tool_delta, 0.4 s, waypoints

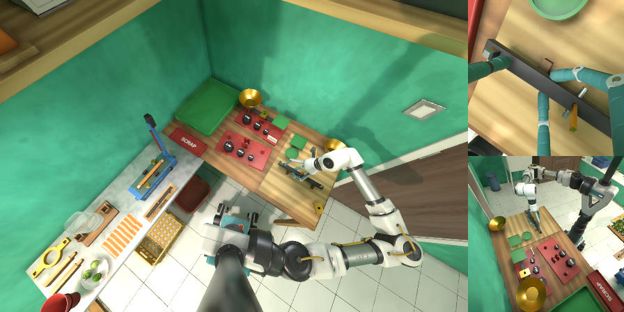R 341 876 273, -22 96 15, 80 27 -53, 46, tips 0 -57 199, 15 4 196, -15 4 196. Camera 936, -1 92 39, 100 1 0

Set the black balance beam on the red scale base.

R501342489499499495485t500501500i481497493m519496493
